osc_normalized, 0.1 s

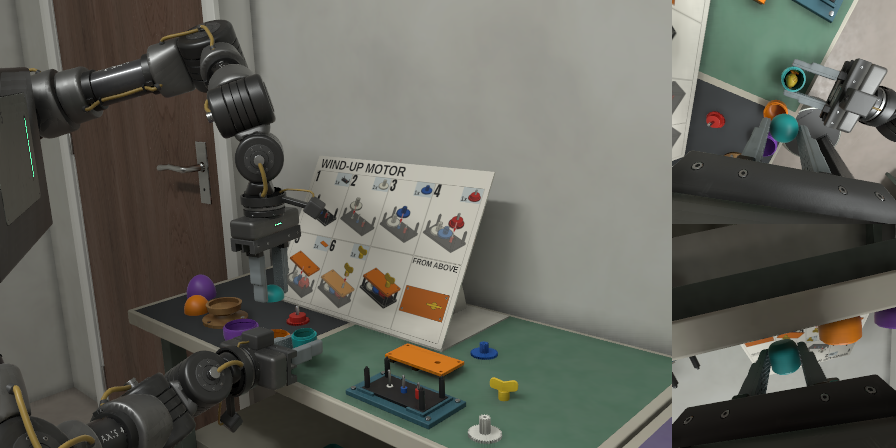R 520 -88 839, 76 64 -9, -64 77 -1, 38. L 482 -41 917, 0 0 -100, -71 -70 0, 38. Camera 404 -1105 1271, 17 96 -23, 98 -18 -6

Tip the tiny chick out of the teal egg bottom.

[-0.001, -0.002, 0.002, -0.150, -0.120, -0.018, 0.45, 0.000, 0.000, 0.000, 0.000, 0.000, 0.000, 0.42]
